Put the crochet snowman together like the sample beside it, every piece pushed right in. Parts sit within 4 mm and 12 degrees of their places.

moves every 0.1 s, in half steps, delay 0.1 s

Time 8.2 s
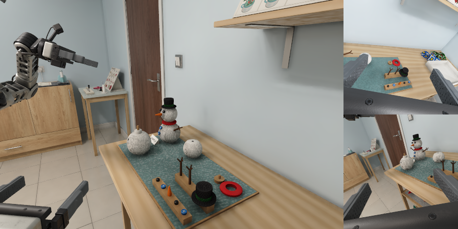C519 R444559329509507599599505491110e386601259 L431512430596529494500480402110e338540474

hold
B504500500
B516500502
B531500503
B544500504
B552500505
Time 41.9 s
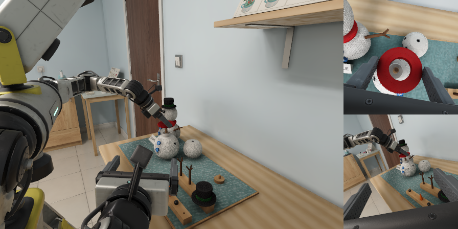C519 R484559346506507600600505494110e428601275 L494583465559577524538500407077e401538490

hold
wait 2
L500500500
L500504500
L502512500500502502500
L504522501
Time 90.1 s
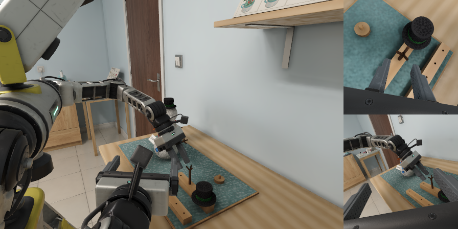C519 R484559346506507600600505494110e428601275 L509600405544583466440500420036e437544476

L507512497
L514526490
L521538485500500498500
L523542481
L519536485
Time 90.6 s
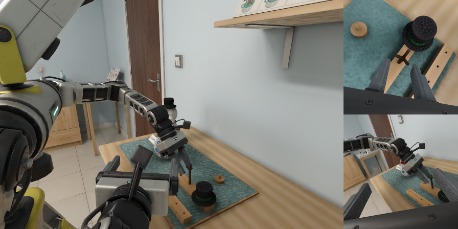C519 R484559346506507600600505494110e428601275 L513606402545583466440500420036e441549472

L512524490
L507512497
L502504498
hold
hold
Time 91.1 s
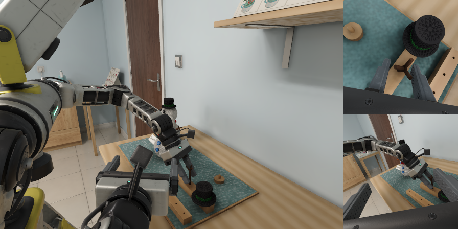C519 R484559346506507600600505494110e428601275 L515611400545583466440500420036e442551470

L500500500502498500464
hold
L500500500500500500500
hold
hold
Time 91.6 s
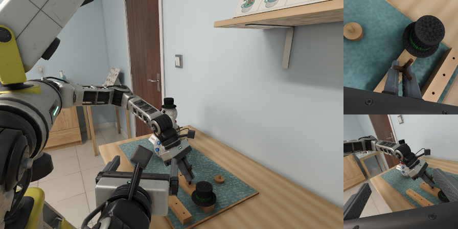C519 R484559346506507600600505494110e428601275 L515611400545583467440501420008e443550470

hold
L500488500
L500472500
L500450500
L498436502e496462512
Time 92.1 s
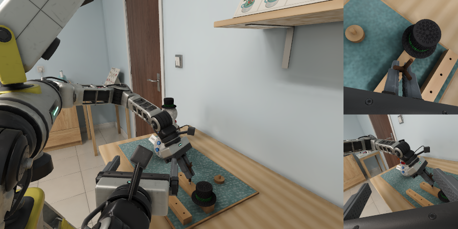C519 R484559346506507600600505494110e428601275 L515607400545583467440500420008e442549471

L483436507496502497500e480464523
L461446514495502493500
L433460526490502486500
L411472536487504482500
L396480542483504479500
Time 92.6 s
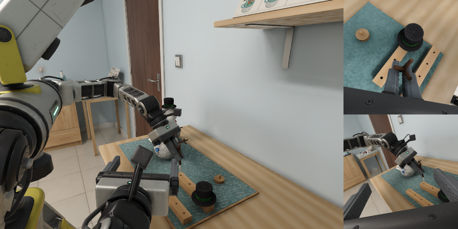C519 R484559346506507600600505494110e428601275 L504592405551577462439501421008e433542479

L389486545483504479500
L394492554481506477500
L407496560481506477500
L439500549485504481500
L468502533490504486500
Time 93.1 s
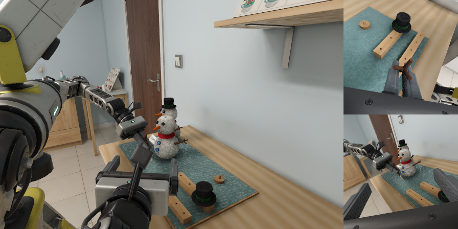C519 R484559346506507600600505494110e428601275 L476589419564558449436502423008e389542490

L481504529493502491500
L481504531493502493500
L481504529493502491500
L481504527493502491500
L481504529493502491500
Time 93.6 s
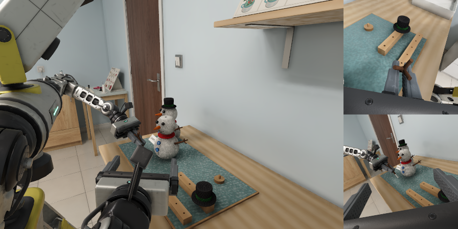C519 R484559346506507600600505494110e428601275 L471590427568548444435502424008e373539487

L482502534494502489500
L482502538492502489500
L482502538490502486500
L482502536492502487500
Re500500500 L482502536492502489500e479506491
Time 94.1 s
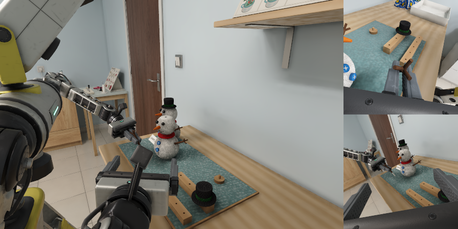C519 R484559346506507600600505494110e428601275 L465591437571536440434503425008e365537484

L483508554488504484500
L489516583483506477500
L501524606480506472500
L518528616480504472500
L525528607484502475500
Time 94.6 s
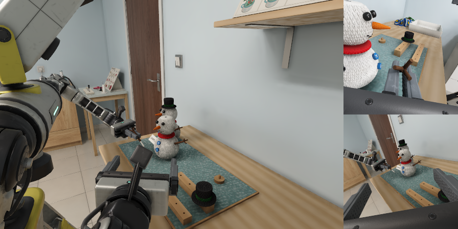C519 R484559346506507600600505494110e428601275 L463595459573512433432506427008e367539485

L526526591485502479500e599544516
L519520568488502484500
L512514540493502491500
L507506517497502495500
L503504505
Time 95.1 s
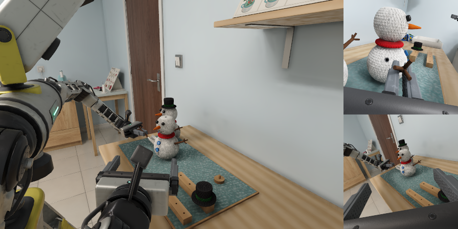C519 R484559346506507600600505494110e428601275 L468600479572494431432509428008e390548489

hold
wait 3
L500500498
hold
hold
hold
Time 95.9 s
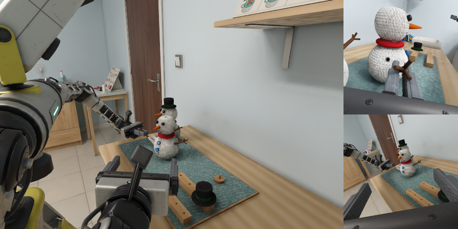C519 R484559346506507600600505494110e428601275 L468601479572494431431509428008e391549489

L511488506
L522478512498500502500
L529476511
L531482507498498502500
L524492500
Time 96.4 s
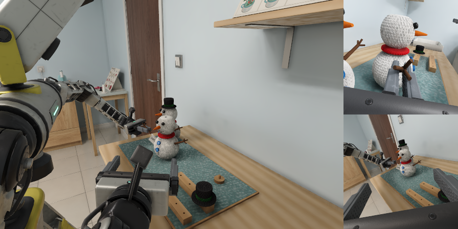C519 R484559346506507600600505494110e428601275 L473596481572494431431507428008e392548489

L517502495
L511506492
L509508491
L509508491
L514512488
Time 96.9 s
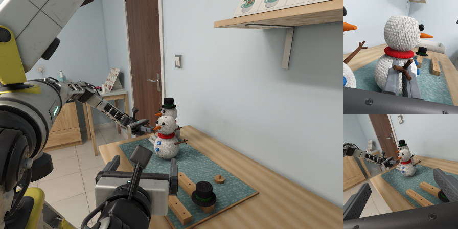C519 R484559346506507600600505494110e428601275 L477597479573492432432507427008e395549489

L515516484
L514514486
L512512488
L509510491
L505506495
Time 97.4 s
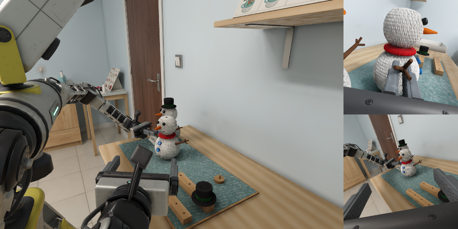C519 R484559346506507600600505494110e428601275 L481600476573493432432507427008e398551489

hold
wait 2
L498502500500502500529
hold
L500500500
hold
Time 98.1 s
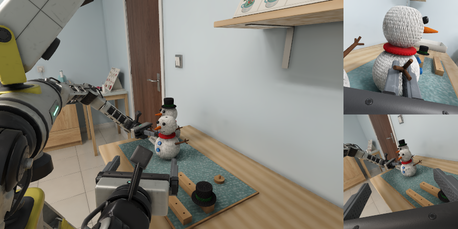C519 R484559346506507600600505494110e428601275 L481600476572493431432507427008e399552488

hold
hold
L497500506
L490500511
L479502519
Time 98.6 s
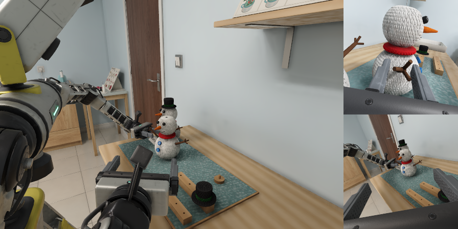C519 R484559346506507600600505494110e428601275 L481600476572493431431507428037e398552488

L469502529e494498501
L467494527502498502539e485486504
L477478515503498505500
L493458493503496509500
L511434467504494511500
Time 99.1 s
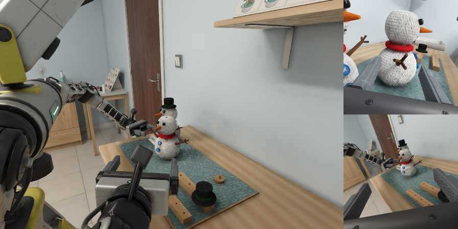C519 R484559346506507600600505494110e428601275 L474598482573495432432506427076e394549489

L525416447508492513500
L532406438509492518500
L535402435507492517500
L535402435507490517500
L535410435509490518500
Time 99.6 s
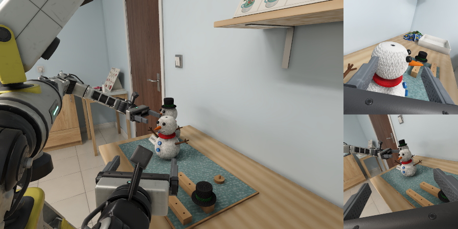C519 R484559346506507600600505494110e428601275 L480575468577510437437502422076e375538488

L535426433509490518500
L535444433507490519500
L535464437507492517500
L532480440507492517500
Re500502500 L532488440505490517500e549474510
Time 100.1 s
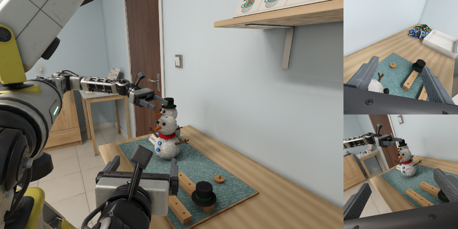C519 R484559346506507600600505494110e428601275 L490557450580528446444499417076e375536488

L532494438505490517500
L532496438507490517500
L532500440507490517500
L533502436509490518500e582452493
L538506425511488520500e602460486
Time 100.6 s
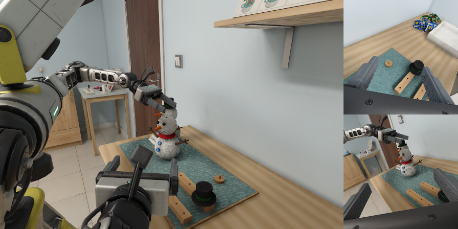C519 R484559346506507600600505494110e428601275 L499555432578544455452496412076e392525489

L544512418509486522500e618460473
L544532416509486522500e624462457
L542554418511486522500
L539578423509488522500
L534594429509488520500
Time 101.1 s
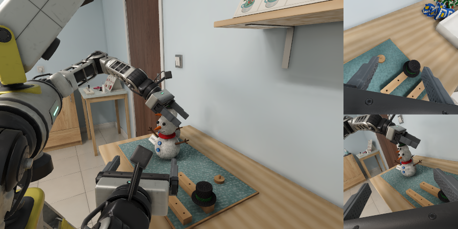C519 R484559346506507600600505494110e428601275 L511562410571563470463497407076e425515480

L532602430509488518500e605526426
L532600430507490517500e594530420
L531594436507492517500e580538420
L525584445508492515500e562538427
L517562460504494511500
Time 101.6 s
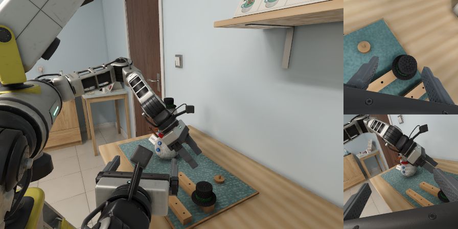C519 R484559346506507600600505494110e428601275 L520589390561577482473499404076e453523459

L510538475503496509500
L506518491
L502506498
hold
hold
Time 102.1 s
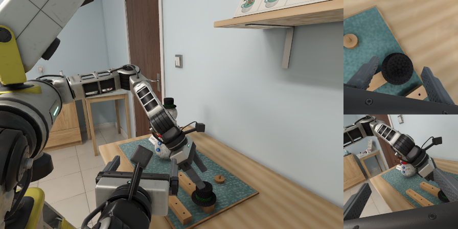C519 R484559346506507600600505494110e428601275 L523599384556581486476500403076e459528450

hold
hold
L500500502
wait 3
L502512498
L507528497
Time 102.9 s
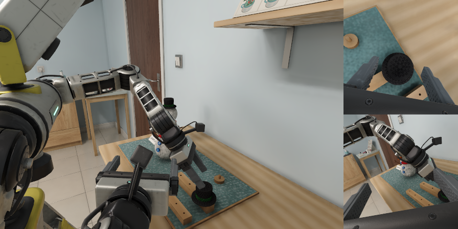C519 R484559346506507600600505494110e428601275 L523599384556581486476500403076e459528451

L509544495
L511550496
L507544497
L502530498e506514489
L500516500
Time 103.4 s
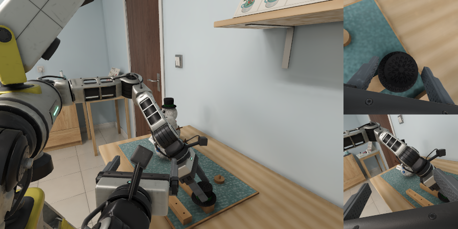C519 R484559346506507600600505494110e428601275 L525610383556582486476500403076e461536448

L502506500500498498500
L500502502
L500500500500500500500
hold
hold
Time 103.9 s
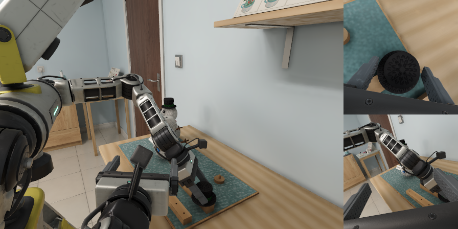C519 R484559346506507600600505494110e428601275 L525612383557581486477500403076e461536447

hold
L500500500500500500460
L500500500500500500460
L500500500500500500460
L500500500500500500490
L500500500500500500490
L500500500500500500490
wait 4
L500488500
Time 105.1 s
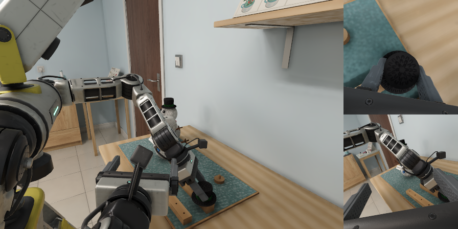C519 R484559346506507600600505494110e428601275 L525612383557581486477500403050e461536447

L500474500
L500458500
L497446504
L491438519500494500500
L484438538500486500500e479452527
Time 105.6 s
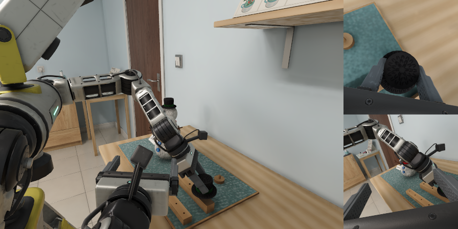C519 R484559346506507600600505494110e428601275 L525603383557581486477500403050e460531449

L471440564500476500500
L460444587502468502500
L453446602500464502500
L450448607500460500500e437462563
L448448611500460500500e432462556
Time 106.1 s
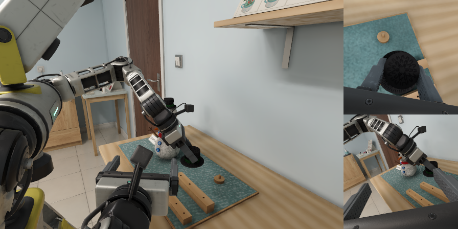C519 R484559346506507600600505494110e428601275 L515585406559581502504499400050e446518465

L448448611502460500500e426468555
L448448611502458502500e425476549
L448448611500458502500e420478544
L448448607500460500500
L449452601502462500500
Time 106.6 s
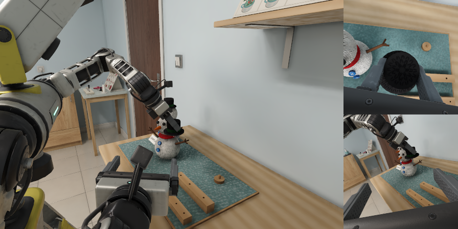C519 R484559346506507600600505494110e428601275 L502572433554581522538499408050e428512477

L458462582502470500500
L470472560500478502500
L485486532500486502500
L496496510
hold
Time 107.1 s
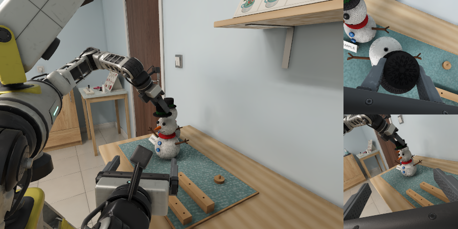C519 R484559346506507600600505494110e428601275 L492562452547581534560499420050e414511483

hold
L507498519
L512498536
L516498551500502498500
L519500558e478510509
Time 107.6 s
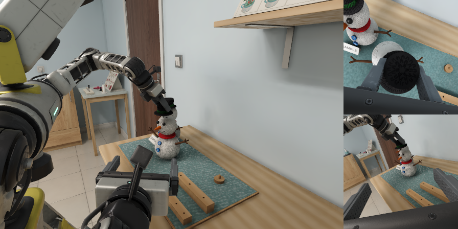C519 R484559346506507600600505494110e428601275 L493562456547581535560500420050e412512484

L513506543
L507512521
L503514509
L502516502
L500516500
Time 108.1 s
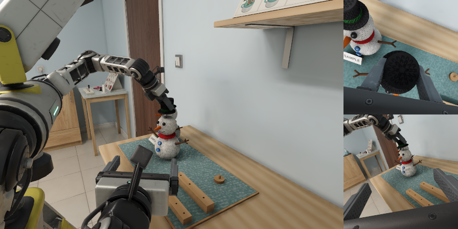C519 R484559346506507600600505494110e428601275 L496564466548581535559499419050e409515485

L500516500
L500518500
L500526500
L502518500
L500510500
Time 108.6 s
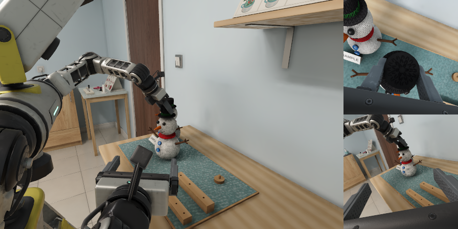C519 R484559346506507600600505494110e428601275 L496569466547581535559500420050e410517486

hold
hold
hold
L500502500500500500526
hold
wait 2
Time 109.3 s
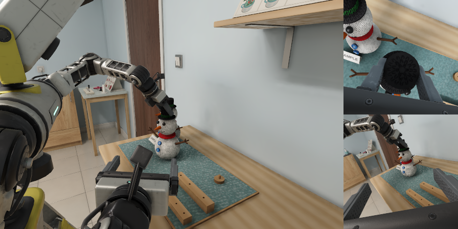C519 R484559346506507600600505494110e428601275 L496570466548581535559499419050e410517486

hold
hold
hold
hold
L500498500
L498490498
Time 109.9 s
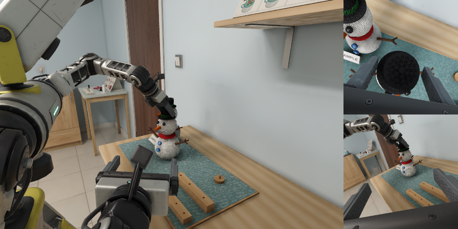C519 R484559346506507600600505494110e428601275 L496570466548581535559499420076e410517486

L495478495
L491464492
L487452490
L483442481502494498500e497472491
L479434468505484497500e509456483
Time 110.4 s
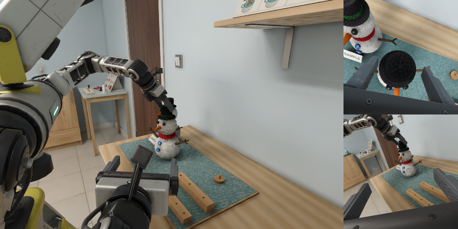C519 R484559346506507600600505494110e428601275 L494563464548581535559499419076e408515486

L470436449509472493500
L465448431514462490500
L462478425516456486500
L462508425516456486500e585440425
L471522443511466492500e569446424
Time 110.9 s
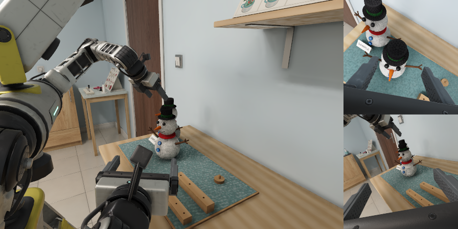C519 R484559346506507600600505494110e428601275 L485549449541572555580500439076e419501476

L481524465507478495500e544460440
L490516484505488497500
L497506495
hold
hold
